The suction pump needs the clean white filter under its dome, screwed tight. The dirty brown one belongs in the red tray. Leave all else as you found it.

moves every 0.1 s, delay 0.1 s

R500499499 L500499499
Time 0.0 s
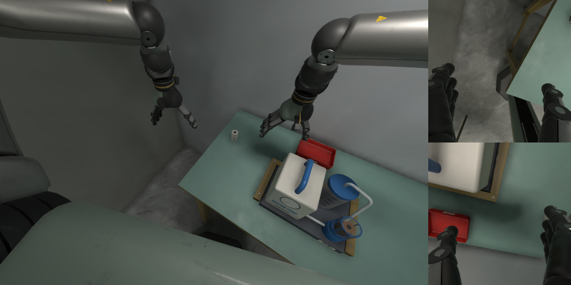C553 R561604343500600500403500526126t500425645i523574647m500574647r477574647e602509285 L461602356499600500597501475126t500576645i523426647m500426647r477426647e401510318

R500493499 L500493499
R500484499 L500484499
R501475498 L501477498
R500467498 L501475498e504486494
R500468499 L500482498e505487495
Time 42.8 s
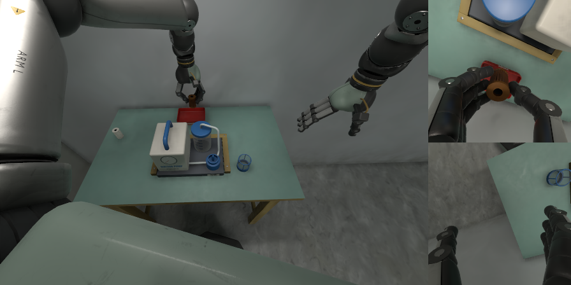C553 R586587333500600500403500526126t500425645i523574647m500574647r477574647e614500266 L473605393500600499406500465026t500521644i523482646m500478647r477482646e432511330

L487534535e526544517
L487538533e531547514
L488538529e538551510
L492535521
L495532513m500507498r500501500
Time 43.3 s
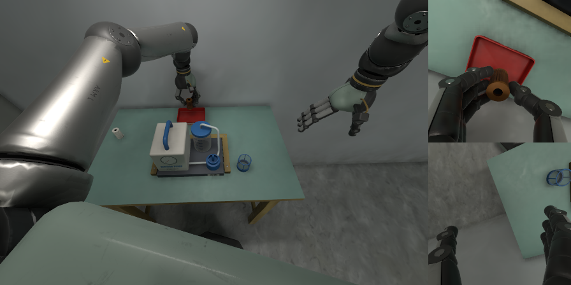C553 R586587333500600499403500526126t500425645i523574647m500574647r477574647e614500266 L466624411500600499406500465026t500521644i523482646m500478647r477482646e447533337

L497520506
hold
hold
L499498497501500500500
hold
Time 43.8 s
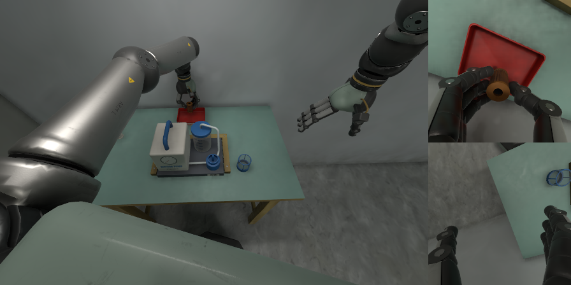C553 R586587333500600500403500526126t500425645i523574647m500574647r477574647e614500266 L465631414500600500406500465026t500521644i523482646m500478647r477482646e454544338

hold
hold
hold
L500499496
L500499495
hold
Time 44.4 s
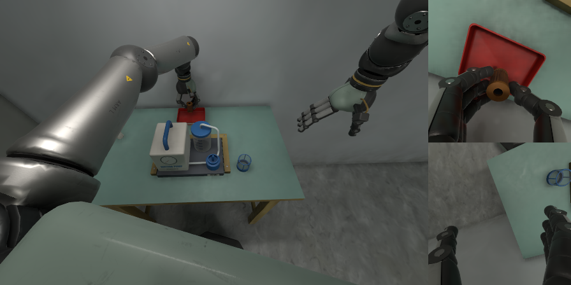C553 R586587333500600499403500526126t500425645i523574647m500574647r477574647e614500266 L465631414500600500406500465026t500521644i523482646m500478647r477482646e453544338

hold
hold
L499509497
L499517497
L499519497
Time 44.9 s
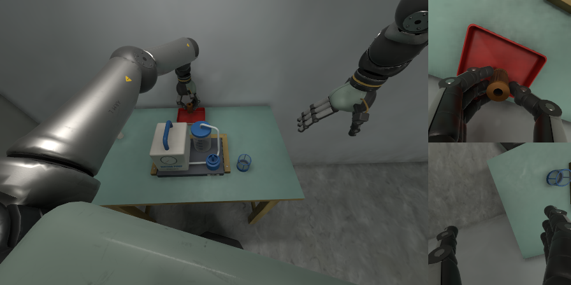C553 R586587333500600500403500526126t500425645i523574647m500574647r477574647e614500266 L465634413500600500406500465026t500521644i523482646m500478647r477482646e452544338

L499515497
L499512497
L499509497
L499505497
hold
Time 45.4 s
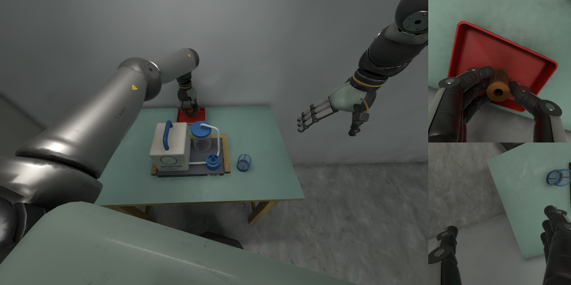C553 R586587333500600499403500526126t500425645i523574647m500574647r477574647e614500266 L465641413500600500406500465025t500521644i523482646m500478647r477482646e453550338

hold
L500500497500501500500t500498500m500503499
Lt500499500m500500501
L499500497500502500500t500501500i500499500m500499500r500499500
Lm500499500
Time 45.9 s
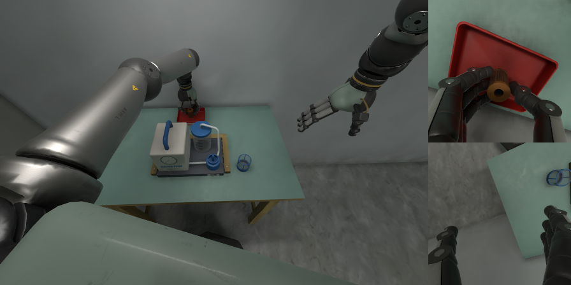C553 R586587333500600499403500526126t500425645i523574647m500574647r477574647e614500266 L465641413500600500406500466027t500522645i523482646m500477647r477482646e453550338

L499499498t500502500i500498500r500498500
Li500498500m500499500r500498500
Lt500505500i500494500m500495500r500494500
Lt500508500i500490500m500492500r500490500
L499497497t500501500i500498500m500501499r500497500
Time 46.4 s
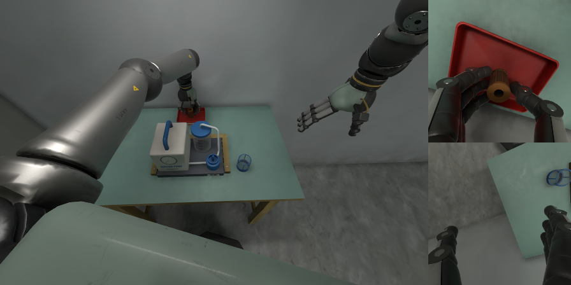C553 R586587333500600499403500526126t500425645i523574647m500574647r477574647e614500266 L465641413500600500405500467033t500525645i523478646m500474647r477479646e454550338

L498485497t500502500i500497500m500500499r500497500
L496471496t500504500i500496500m500498499r500496500
L486463492t500508500i500491500m500492500r500491500
L473463486t500511500i500489500m500489500r500489500
L461469482t500511500i500489500m500489500r500489500
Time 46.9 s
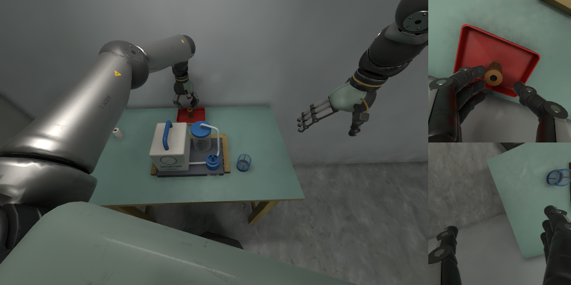C553 R585587333500600499403500526126t500425645i523574647m500574647r477574647e613500266 L461629412500600500406500467045t500532645i523470646m500469646r477470646e448542338

L454476479500499500500m500493500
L451483478
L451485479499499500500t500503500e456484486
L450487479e460486484
L451489478
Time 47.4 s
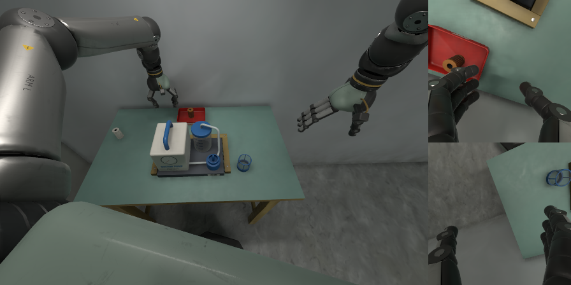C553 R586587333500600499403500526126t500425645i523574647m500574647r477574647e614500266 L436618402500600500406500466062t500541645i523461646m500461646r477461646e418527332

L450492478500499500500
L450494479
L448495479
L449497478499499500500
L450501479
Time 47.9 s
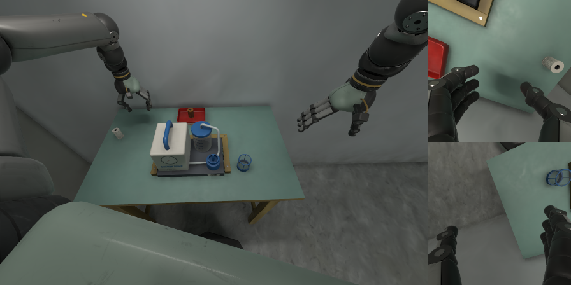C553 R586587333500600499403500526126t500425645i523574647m500574647r477574647e614500266 L409615391501600500406501465063t500541645i523461646m500460646r477461646e395524321

L450505479500499501500
L452511480
L454517480
L465523485e485519490
L477526489500499500500e491520496
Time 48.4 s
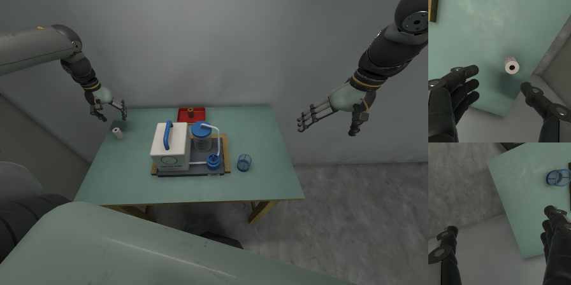C553 R586587334500600499403500526126t500425645i523574647m500574647r477574647e614500266 L383622380500600500407500464063t500541645i523461646m500460646r477461646e380529309

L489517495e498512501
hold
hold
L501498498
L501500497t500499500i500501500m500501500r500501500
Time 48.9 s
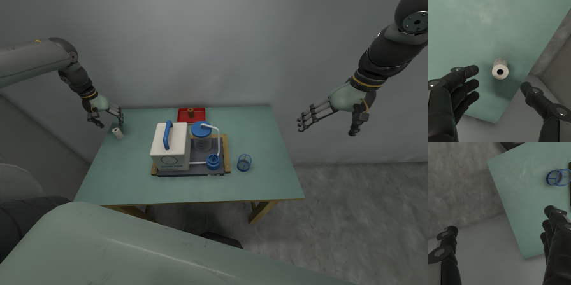C553 R586587334500600499403500526126t500425645i523574647m500574647r477574647e614500266 L379628379501600500407500463063t500541645i523461646m500460646r477461646e377535308

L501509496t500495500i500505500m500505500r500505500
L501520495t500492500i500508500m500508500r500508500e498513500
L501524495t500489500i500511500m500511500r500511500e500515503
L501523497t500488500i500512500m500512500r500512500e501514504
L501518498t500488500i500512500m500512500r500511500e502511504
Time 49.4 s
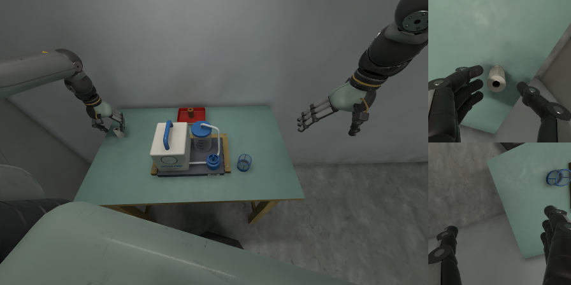C553 R586587334500600499403500526126t500425645i523574647m500574647r477574647e614500266 L379637377500600499407500463047t500534645i523469647m500469647r477469646e376539307

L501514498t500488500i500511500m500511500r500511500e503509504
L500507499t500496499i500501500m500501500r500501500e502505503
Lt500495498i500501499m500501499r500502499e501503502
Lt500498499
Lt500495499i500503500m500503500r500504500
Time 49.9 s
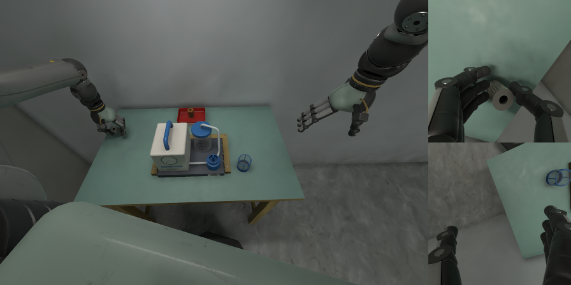C553 R586587334500600499403500526126t500425645i523574647m500574647r477574647e614500266 L379642377501600500407500463027t500523644i523478646m500478646r477477646e376543308

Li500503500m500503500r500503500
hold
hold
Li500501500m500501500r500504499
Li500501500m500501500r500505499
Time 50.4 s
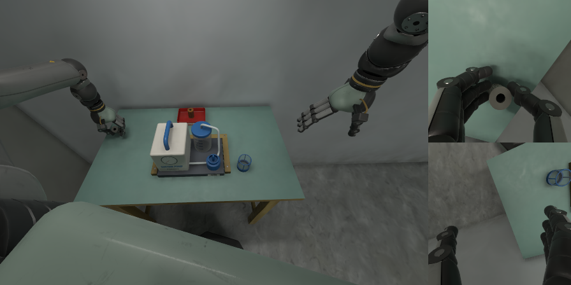C553 R586587334500600499403500526126t500425645i523574647m500574647r477574647e614500266 L379642377501600500407500463022t500520644i523481646m500481646r477478646e376543308

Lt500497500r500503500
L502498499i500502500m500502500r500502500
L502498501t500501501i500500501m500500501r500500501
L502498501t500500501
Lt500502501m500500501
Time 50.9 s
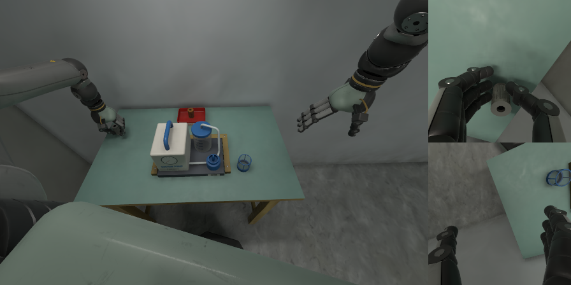C553 R586587334500600499403500526126t500425645i523574647m500574647r477574647e614500266 L379642378501600500407500463018t500518644i523482646m500482646r477482646e377543308

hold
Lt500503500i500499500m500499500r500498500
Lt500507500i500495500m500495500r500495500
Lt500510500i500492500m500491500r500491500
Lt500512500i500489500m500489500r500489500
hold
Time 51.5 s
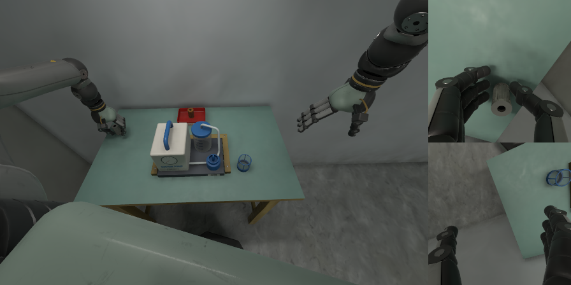C553 R586587334500600499403500526126t500425645i523574647m500574647r477574647e614500266 L379642378501600500407500463031t500525645i523476647m500476647r477476647e377543308

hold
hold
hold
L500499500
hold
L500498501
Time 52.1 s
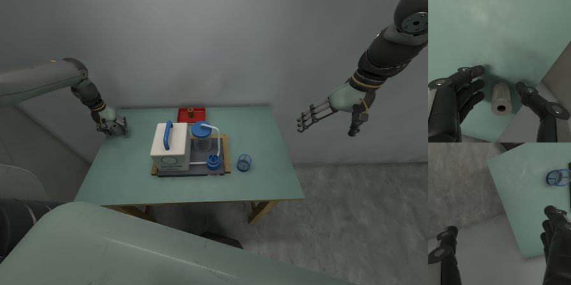C553 R586587334500600499403500526126t500425645i523574647m500574647r477574647e614500266 L379642378501600500407500463045t500533645i523469647m500470647r477469647e377543309

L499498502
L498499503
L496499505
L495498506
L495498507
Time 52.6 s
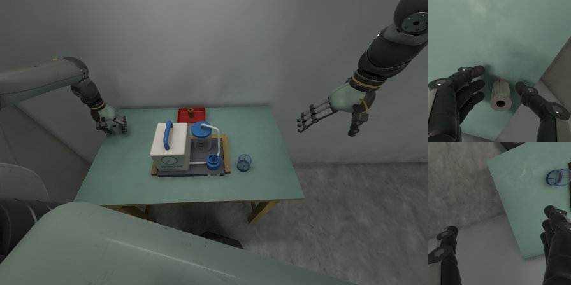C553 R586587334500600499403500526126t500425645i523574647m500574647r477574647e614500266 L377642380501600500407501463045t500533645i523469647m500470647r477469647e379543310

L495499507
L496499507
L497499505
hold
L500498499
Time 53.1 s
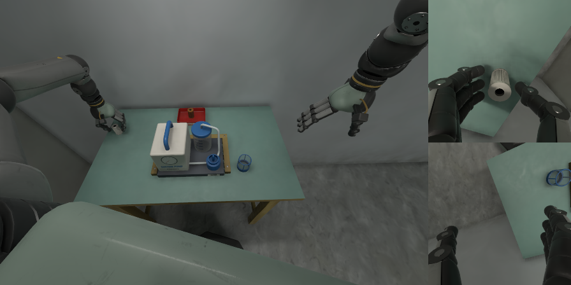C553 R586587333500600499403500526126t500425645i523574647m500574647r477574647e614500266 L375642384501600500407501463045t500533645i523469647m500470647r477469647e383544314

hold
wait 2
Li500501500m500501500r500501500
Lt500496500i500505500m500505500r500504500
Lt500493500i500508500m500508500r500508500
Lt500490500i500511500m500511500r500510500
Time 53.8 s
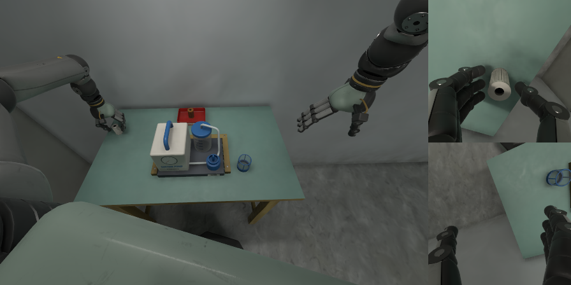C553 R586587334500600499403500526126t500425645i523574647m500574647r477574647e614500266 L375642384501600500407500463042t500531645i523472647m500472647r477471647e383544315

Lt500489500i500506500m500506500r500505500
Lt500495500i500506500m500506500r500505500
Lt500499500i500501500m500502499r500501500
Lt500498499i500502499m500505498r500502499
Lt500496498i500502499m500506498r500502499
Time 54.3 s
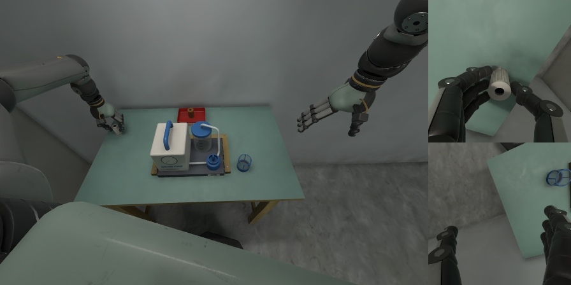C553 R586587334500600499403500526126t500425645i523574647m500574647r477574647e614500266 L375642384501600500407500463029t500524645i523480647m500478647r477479647e383544315

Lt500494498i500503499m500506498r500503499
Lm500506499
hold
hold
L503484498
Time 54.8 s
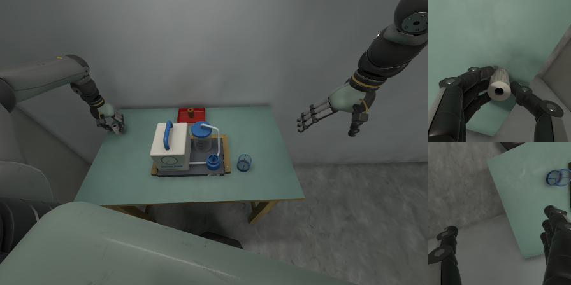C553 R586587333500600499403500526126t500425645i523574647m500574647r477574647e614500266 L375642384501600500407500463027t500523645i523483646m500478647r477482646e383544315

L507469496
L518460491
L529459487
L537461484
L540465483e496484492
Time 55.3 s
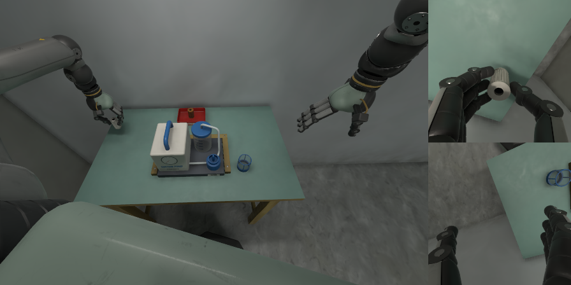C553 R586587333500600499403500526126t500425645i523574647m500574647r477574647e614500266 L384625381500600500407501463027t500523645i523483646m500478647r477482646e379538310

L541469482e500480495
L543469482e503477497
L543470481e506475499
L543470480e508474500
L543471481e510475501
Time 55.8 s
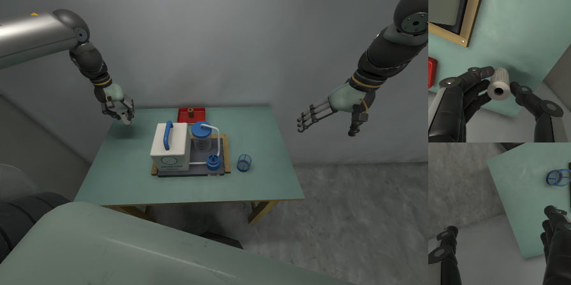C553 R586587334500600499403500526126t500425645i523574647m500574647r477574647e614500266 L406609372500600501407500463027t500523645i523483646m500478647r477482646e377528305

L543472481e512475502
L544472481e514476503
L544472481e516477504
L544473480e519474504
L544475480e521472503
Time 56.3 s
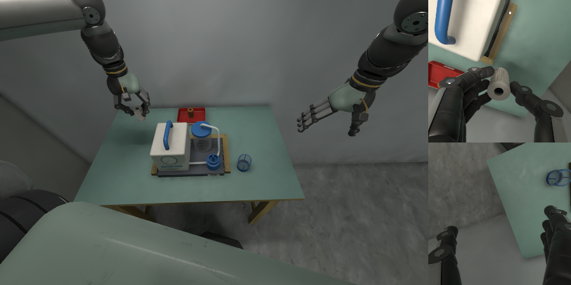C553 R586587334500600499403500526126t500425645i523574647m500574647r477574647e614500266 L429594362500600501407500463027t500523645i523483646m500478647r477482646e382515305

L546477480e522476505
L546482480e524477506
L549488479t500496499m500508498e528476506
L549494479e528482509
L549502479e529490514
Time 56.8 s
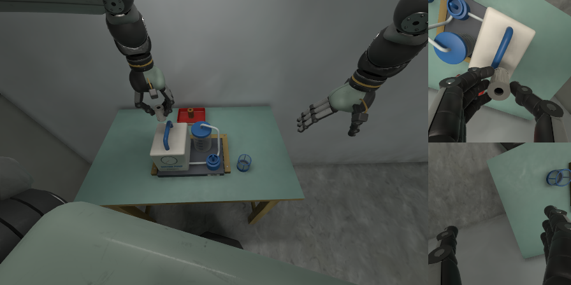C553 R586587334500600499403500526126t500425645i523574647m500574647r477574647e614500267 L454585352499600501407500463027t500523645i523483646m500478647r477482646e394501307

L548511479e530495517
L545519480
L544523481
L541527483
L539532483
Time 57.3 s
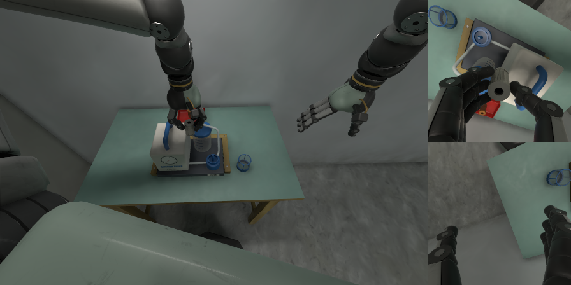C553 R586587334500600499403500526126t500425645i523574647m500574647r477574647e614500267 L480594341499600501407500463027t500523645i523483646m500478647r477482646e410498315

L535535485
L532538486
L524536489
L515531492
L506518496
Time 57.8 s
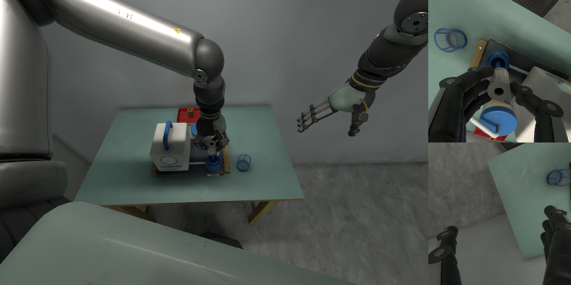C553 R586587334500600499403500526126t500425645i523574647m500574647r477574647e613500266 L496613335499600501407500463027t500523645i523483646m500478647r477482646e428507327

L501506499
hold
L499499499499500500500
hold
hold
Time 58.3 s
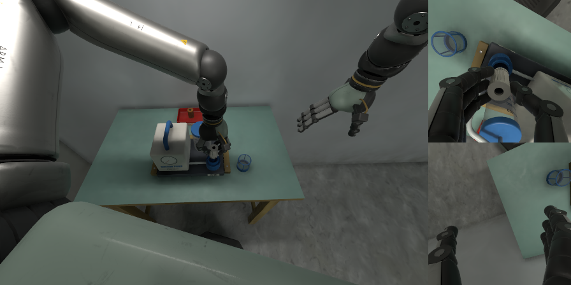C553 R586587334500600500403500526126t500425645i523574647m500574647r477574647e614500266 L497616334500600500407500463027t500523645i523483646m500478647r477482646e431510329

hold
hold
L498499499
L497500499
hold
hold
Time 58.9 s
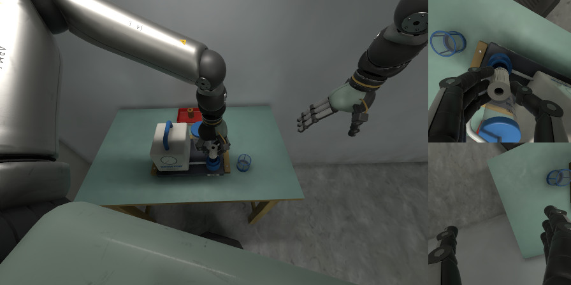C553 R586587334500600499403500526126t500425645i523574647m500574647r477574647e614500266 L497617334500600500407500463027t500523645i523483646m500478647r477482646e430510329

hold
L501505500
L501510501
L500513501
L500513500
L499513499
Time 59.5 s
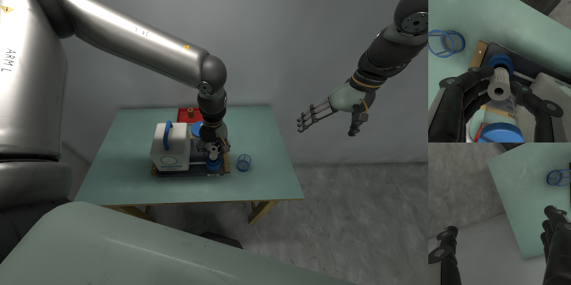C553 R586587334500600499403500526126t500425645i523574647m500574647r477574647e614500266 L497620335500600500407500463027t500523645i523483646m500478647r477482646e432512330

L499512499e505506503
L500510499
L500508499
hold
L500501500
